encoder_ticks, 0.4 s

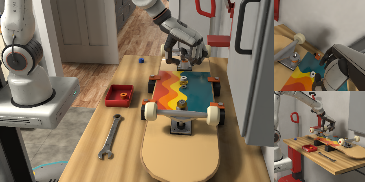R joints -7 5 112 -19 30 8, 645 78 115, 0 -1 -100, 100 -1 0, 19, tips 24 39 154, 24 95 156, 9 62 105, -14 57 93, -30 56 85. Torso joints 492. Base. Camera 647 -903 573, -16 85 -50, 99 16 -4
1964,2109,3323,1833,2394,2143,19,24,39,154,24,95,156,9,62,105,-14,57,93,-30,56,85,492,0,0,2048

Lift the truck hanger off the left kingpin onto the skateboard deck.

1964,2109,3319,1835,2401,2137,19,24,38,154,24,95,157,9,62,105,-14,57,93,-30,56,85,492,0,0,2048
